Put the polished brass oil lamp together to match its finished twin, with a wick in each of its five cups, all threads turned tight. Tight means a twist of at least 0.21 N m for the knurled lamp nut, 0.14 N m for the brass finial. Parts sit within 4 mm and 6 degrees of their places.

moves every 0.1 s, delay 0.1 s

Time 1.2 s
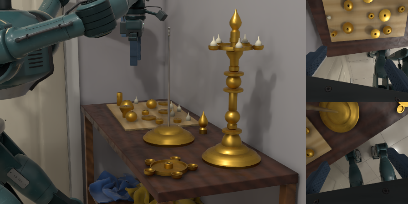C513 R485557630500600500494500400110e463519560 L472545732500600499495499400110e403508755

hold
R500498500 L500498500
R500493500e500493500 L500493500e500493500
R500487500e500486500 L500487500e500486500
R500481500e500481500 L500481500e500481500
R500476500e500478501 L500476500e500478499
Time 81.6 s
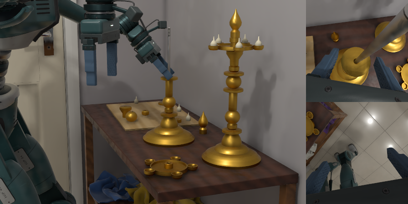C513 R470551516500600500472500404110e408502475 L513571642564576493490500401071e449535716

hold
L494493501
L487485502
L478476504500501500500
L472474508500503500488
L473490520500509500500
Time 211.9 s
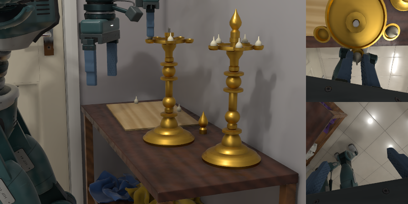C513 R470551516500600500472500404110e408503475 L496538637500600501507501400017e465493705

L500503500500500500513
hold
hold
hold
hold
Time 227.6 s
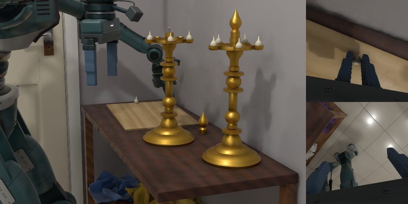C513 R470551516500600500472500404110e408503475 L517613745532594514540500409017e435523732

L501454470500504501500
L501455465500505500500
L500457463500505500500
L501456464500504500500
L501456463500504501500
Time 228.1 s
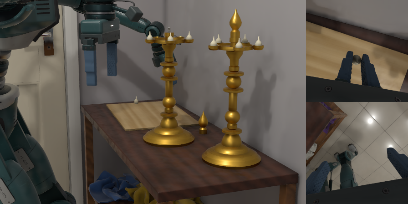C513 R470551516500600500472500404110e408503475 L518590729532594512534500406017e431512737

L501456463500505501500
L501456463499505500500e507484498
L501457464499505500500e508484497
L501457464500505500500
L501456463500505500500
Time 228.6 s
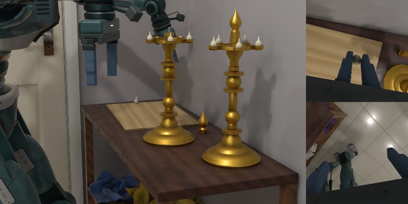C513 R470551516500600500472500404110e408503475 L519566710533594509526500403017e433505737

L501456463500504501500
L501456463500504501500
L502459462500505500500
L502462459500505500500
L501469454500505500500e524484480
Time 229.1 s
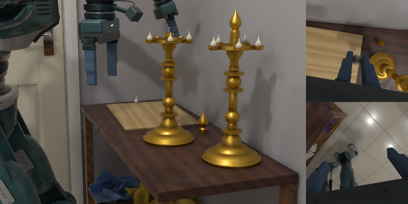C513 R470550516500600500472500404110e408503475 L520543690534594506518500402017e441498732

L501477449500505500500e525485477
L502489448500505500500e526489474
L502499449500505500500e525494473
L502503459499504500500
L501505472
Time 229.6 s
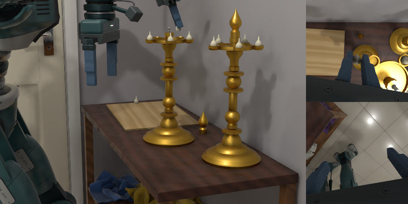C513 R470551516500600500472500404110e408503475 L521533664534594504509501400017e454491719

L500504486
L500502496500501500500
L500500500
hold
L500500500
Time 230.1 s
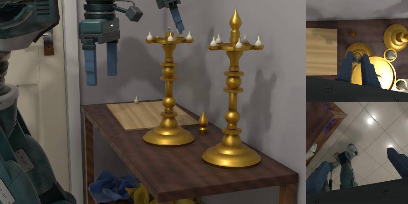C513 R470550516500600500472500404110e408503475 L521535656534594502506500400017e458492715

L501504500
L501508500
L501510500
L500508500
L500505500
L500502500500500500513
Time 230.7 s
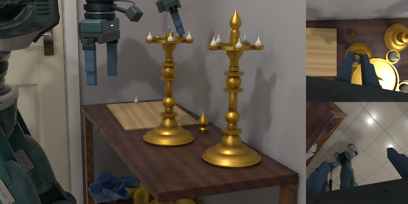C513 R470551516500600500472500404110e408503475 L521538656534594502506500400017e458493715

hold
hold
hold
hold
hold
L497491500
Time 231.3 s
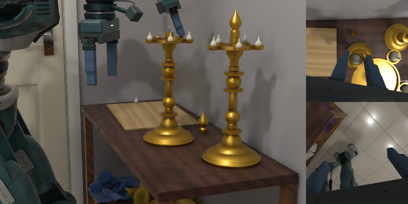C513 R470551516500600500472500404110e408503475 L521539656534594502506500400030e458494715

L493481501
L487476509500499501500
L482479520500499502503
L482494534500499502500e477499525
L484512544499498503500e471506530
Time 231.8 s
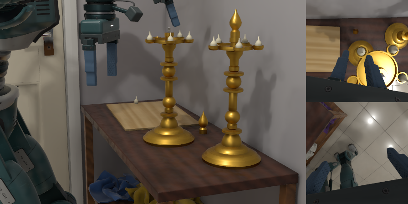C513 R470551516500600500472500404110e408503475 L516530660533594502507500400033e454490719

L485522549499498505500
L485524548499498505500
L485527547500498504500
L485528546500498504500
L486530545500498504500
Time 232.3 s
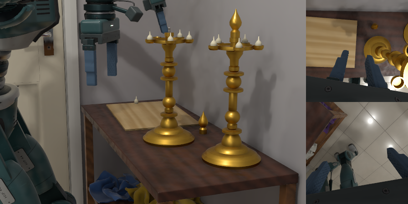C513 R470551516500600500472500404110e408503475 L508540684527596502510499401033e438496733

L486531543500498504500
L487532543500498504500
L487532543500497504500
L487533543499497504500
L486533542499498504500
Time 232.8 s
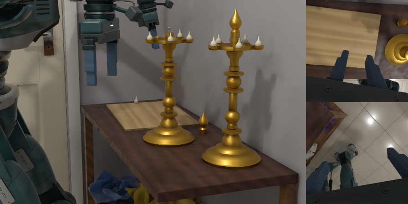C513 R470551516500600500472500404110e408503475 L500557707519598502514499401033e422503741

L487532542500498503500
L487532542500498503500
L487533543500498504500
L487533543500498504500
L487533543499498504500
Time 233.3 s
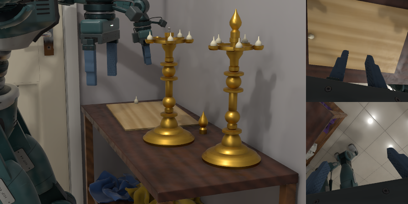C513 R470551516500600500472500404110e408503475 L493574730512599501518499402033e413506743

L487533543499498504500e499501501
L487532542500498504500
L488531542500498503500
L487532541500498503500
L488530539500498503500
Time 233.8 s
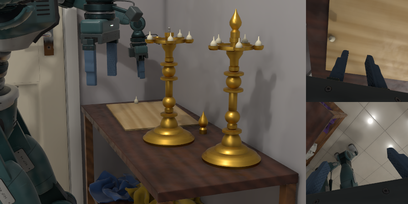C513 R470550516500600500472500404110e408503475 L485592753505600500521499402033e413508743

L491523529500498503500
L494515519
L496508511
L498505507
L499504506500500501500
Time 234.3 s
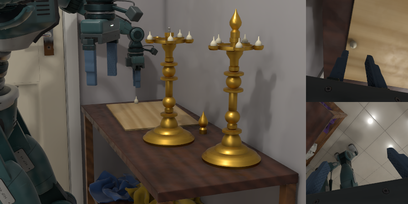C513 R470551516500600500472500404110e408503475 L480602766501600500524499403033e418512742

L499503505
L499502503
hold
hold
hold
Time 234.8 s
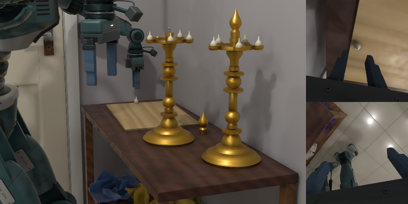C513 R470551516500600500472500404110e408503475 L480604768500600500524500403033e419513741

L500507500
L500515500
L500524499
L500527500501499500500
L500525500
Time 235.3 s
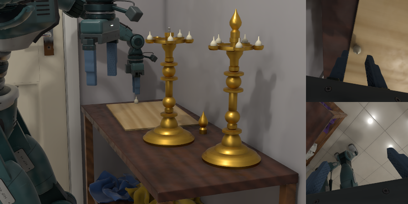C513 R470551516500600500472500404110e408503475 L480611768500600500524500403033e421516740

L500518500
L501511500
L500507500
hold
L500501500
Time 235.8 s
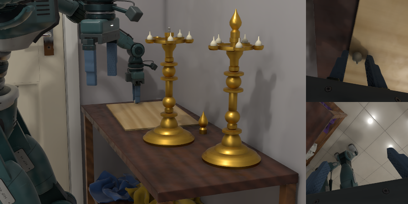C513 R470551516500600500472500404110e408503475 L480619768500600500524500403033e425522737

hold
L500500500500500500482
hold
hold
hold
L500500500500500500496
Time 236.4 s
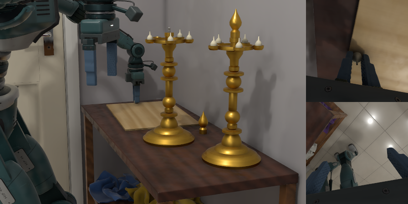C513 R470551516500600500472500404110e408503475 L480619768500600500524500403017e425522737

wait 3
L500489499
L500477497500501500500
L502465487
L504460476499502501500e483474509
L505458466499502501500
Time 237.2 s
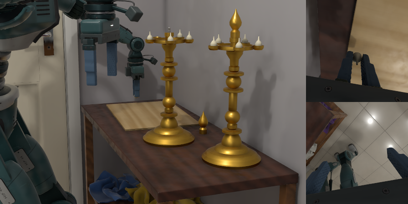C513 R470550516500600500472500404110e408503475 L480610766500600501523500403017e421516740

L506460461
L507461459500502500500
L507461459
L507462460499502501500
L507462459499502501500
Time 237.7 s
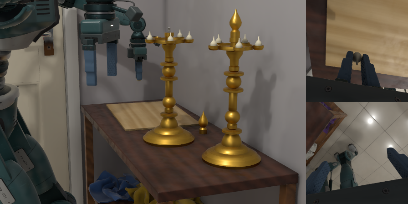C513 R470551516500600500472500404110e408503475 L484589746500600501520501402017e413507743

L507462459500502500500
L507462460500502500500
L507461460499502500500
L507461459499502501500
Re500501500 L506462459500502501500e518490495
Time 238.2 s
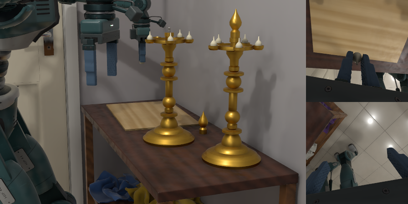C513 R470551516500600500472500404110e408503475 L488568725500600500517500401017e415504743

L507463460500502500500e519488494
L507462460500502500500
L507462460500502501500
L507463458500502501500
L507465456499502500500
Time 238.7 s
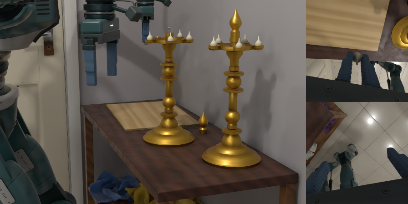C513 R470550516500600500472500404110e408503475 L492548703500600501514501401017e426499739

L508471454499502500500
L509477451500503500500e532485479
L510485448e534486475
L509493446500502500500e534490472
L509501448499502500500e532495471
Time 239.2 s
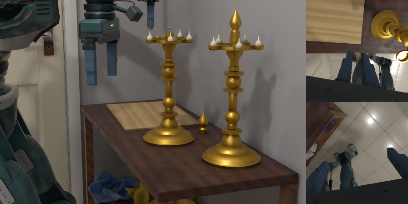C513 R470550516500600500472500404110e408503475 L497533678500600501509501400017e443491729

L509506452499502500500e528497472
L507507464
L504505476
L502502489
hold
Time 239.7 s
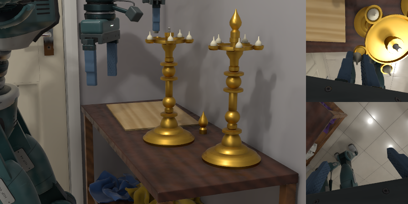C513 R471551516500600500472500404110e408503475 L501535656499600500507500400017e457490716

hold
L500500500500501500500
hold
L500503500
L501507501
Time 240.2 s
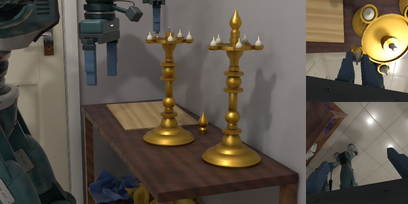C513 R470551516500600500472500404110e408503475 L501535655500600500506500400017e457490716

L501510501
L501509500
L501506500
L500503500
L500502500500500500513
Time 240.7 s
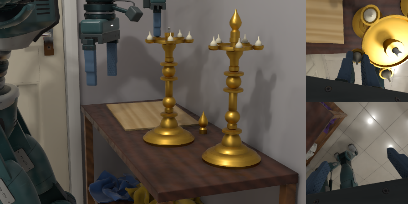C513 R470551516500600500472500404110e408503475 L502539655500600500506500400017e457492716

hold
hold
hold
hold
hold
L500490500
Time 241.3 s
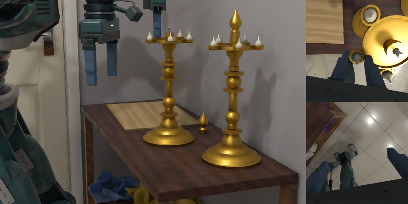C513 R470551516500600500472500404110e408503475 L502540655500600500506500400030e457492716

L501480501
L504470505499502499500
L509467513499506498518
L516478524498511498500
L522496531497515497500e490502512
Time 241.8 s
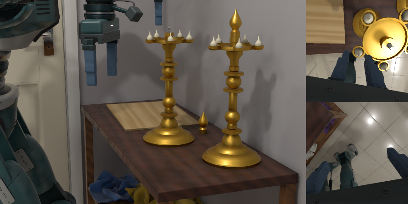C513 R470551516500600500472500404110e408503475 L503529658501600499502499400031e456488716

L522514534497517497500e488508515
L519524531496517497500e489515515
L514535526495516497500e488521516
L511542521495515496500
L509548515495513496500
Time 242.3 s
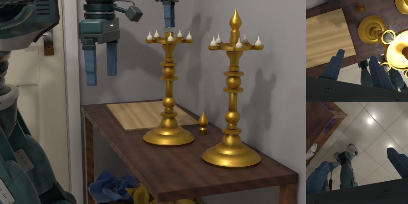C513 R470551516500600500472500404110e408503475 L513536674505599491473492404048e451494723

L509550509495511495500
L510552502495509494500
L512551497495508493500
L516549492495508491500e501519498
L520547487496509490500e505520493
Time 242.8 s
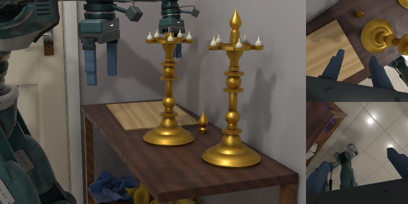C513 R470550516500600500472500404110e408503475 L518563678511597480454488412048e447507727

L523545484497510489500e508522489
L524544482497511489500
L524541482498511489500
L523538482500511489500
L519530485500509492500
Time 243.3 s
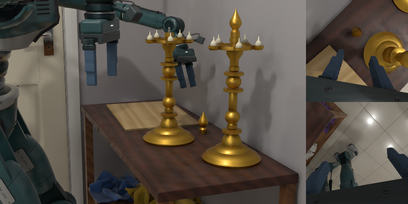C513 R470551516500600500472500404110e408503475 L530587670524593472436493423048e452519720

L513520489500507494500
L507509494
hold
hold
hold
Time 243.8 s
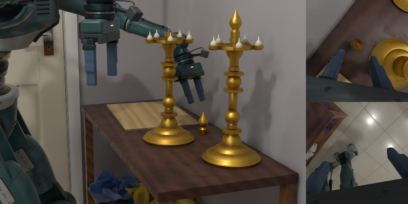C513 R470551516500600500472500404110e408503475 L536597666529591469428500431048e455525715

hold
L503508498
L506517495
L509528491
L511533489
L510531489
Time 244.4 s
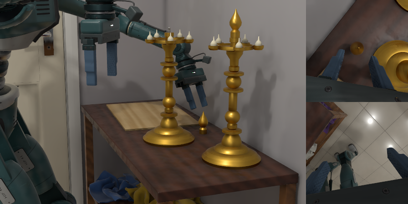C513 R470551516500600500472500404110e408503475 L538603664529591469428500431048e457529710

L508523492e507510479
L505515496
L503508498
L501504499
hold
